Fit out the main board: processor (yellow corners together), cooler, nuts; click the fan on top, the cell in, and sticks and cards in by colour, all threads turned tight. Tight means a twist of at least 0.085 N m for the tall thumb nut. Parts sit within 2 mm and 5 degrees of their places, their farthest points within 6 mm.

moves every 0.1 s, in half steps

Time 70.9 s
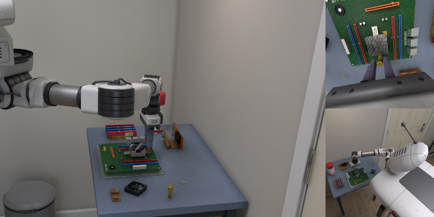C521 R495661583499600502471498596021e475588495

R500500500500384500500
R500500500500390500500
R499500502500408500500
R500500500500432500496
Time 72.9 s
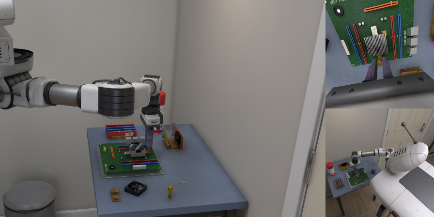C521 R495661583500600502473498596015e475587495

R500500500500614500500
R500500500500616500500
R500500500500616500500
R500500500500616500500
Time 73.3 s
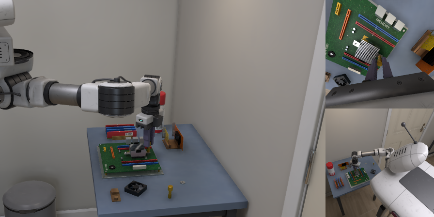C521 R495661583500600502562499578015e475586496

R500500500500616500500
R500500500500616500500
R500500500500616500500
R500500500500616500500
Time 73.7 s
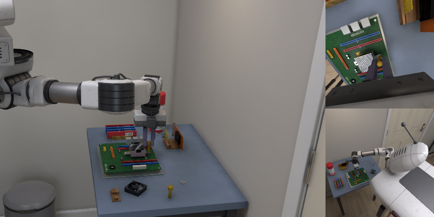C521 R495661583499600501600500505015e475585496

R500500500500616500500
R500500500500616500500
R500500500500616500500
R500500500500616500500
